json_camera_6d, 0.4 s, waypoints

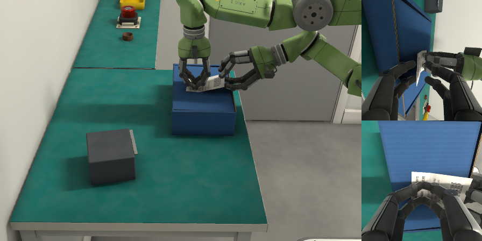R 42 -114 1308, 3 82 57, 100 -3 -2, 0, tips 18 -3 145, 18 7 145, -18 5 146, -18 -4 145. L 130 -130 1295, -91 34 24, -42 -75 -52, 19, tips 19 15 147, 18 -20 148, -18 -19 148, -18 15 146. Base. Camera 749, 2 -82 -57
{"right": {"position": [0.042, -0.114, 1.308], "rotation": [-0.001, -0.571, 0.821, 1.000, -0.026, -0.017], "gripper": 0.000, "thumb": [0.018, -0.003, 0.145], "index": [0.018, 0.007, 0.145], "middle": [-0.018, 0.005, 0.146], "ring": [-0.018, -0.004, 0.145]}, "left": {"position": [0.130, -0.130, 1.295], "rotation": [0.001, 0.572, -0.820, -0.415, -0.746, -0.521], "gripper": 0.019, "thumb": [0.019, 0.015, 0.147], "index": [0.018, -0.020, 0.148], "middle": [-0.018, -0.019, 0.148], "ring": [-0.018, 0.015, 0.146]}, "base": [0.000, 0.000, 0.000]}

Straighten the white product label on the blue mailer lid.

{"right": {"position": [0.042, -0.111, 1.311], "rotation": [0.000, -0.574, 0.819, 0.999, -0.027, -0.019], "gripper": 0.000, "thumb": [0.018, 0.021, 0.129], "index": [0.018, -0.030, 0.120], "middle": [-0.018, -0.033, 0.118], "ring": [-0.018, 0.033, 0.118]}, "left": {"position": [0.143, -0.134, 1.295], "rotation": [-0.003, 0.575, -0.818, -0.417, -0.744, -0.522], "gripper": 0.015, "thumb": [0.019, 0.015, 0.147], "index": [0.018, -0.016, 0.147], "middle": [-0.018, -0.014, 0.145], "ring": [-0.018, 0.014, 0.146]}, "base": [0.000, 0.000, 0.000]}
